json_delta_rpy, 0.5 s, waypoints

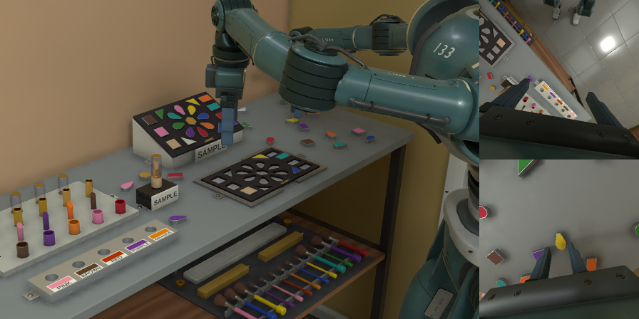R 339 -719 879, 1 2 -100, 22 -97 -1, 32. L 481 17 1125, 0 0 -100, 0 100 0, 110. Base. Camera 400 1348 1672, 4 -91 -42, -100 -6 3

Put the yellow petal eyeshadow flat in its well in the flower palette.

{"right": {"position": {"x": -1.6, "y": -5.0, "z": -9.0}, "rotation": {"roll": -0.4, "pitch": 0.1, "yaw": 0.1}}, "left": {"position": {"x": 0.1, "y": 0.1, "z": -0.1}}, "base": {"forward": 0.1, "left": 0.1, "turn_left": 0.0}}
